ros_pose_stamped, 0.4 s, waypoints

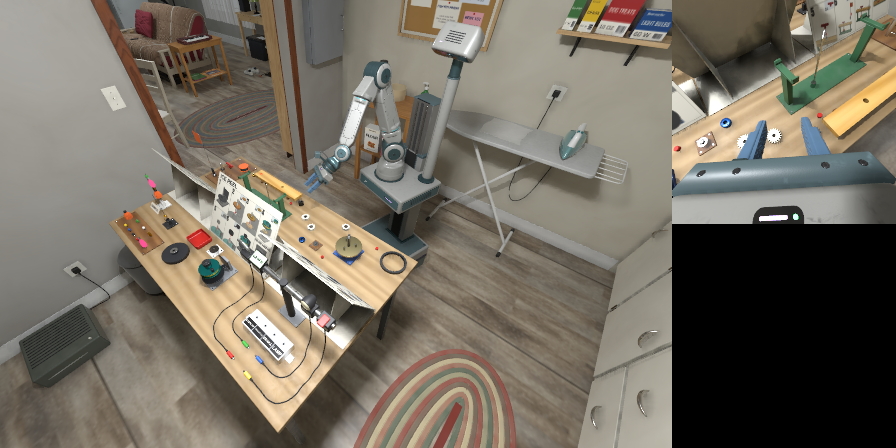R 553 -21 983, 73 -20 -65, -27 -96 -1, 46. Base. Camera 1014 924 1811, -38 -58 -72, -84 55 -1
pose: {position: {x: 0.5532, y: -0.0214, z: 0.9835}, orientation: {x: 0.900, y: -0.127, z: 0.414, w: 0.052}}
gripper: {position: 0.0460}
base: {forward: 0.0000, left: 0.0000, turn_left: 0.000}

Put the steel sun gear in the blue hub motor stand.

pose: {position: {x: 0.5596, y: -0.0495, z: 0.9364}, orientation: {x: 0.852, y: -0.327, z: 0.383, w: 0.144}}
base: {forward: 0.0001, left: 0.0000, turn_left: 0.000}
